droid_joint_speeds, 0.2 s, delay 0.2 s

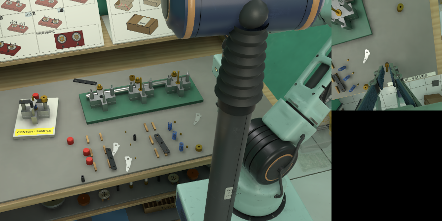R joints 75 47 81 128 -56 60 36, 386 -67 76, -1 0 -100, 7 -100 0, 18. Torso joints 300. Camera -565 379 979, 72 -20 -66, -24 -97 2

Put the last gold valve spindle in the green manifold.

[-0.01, 0.00, -0.01, -0.01, 0.00, 0.00, 0.00, 1.00, 0.000]
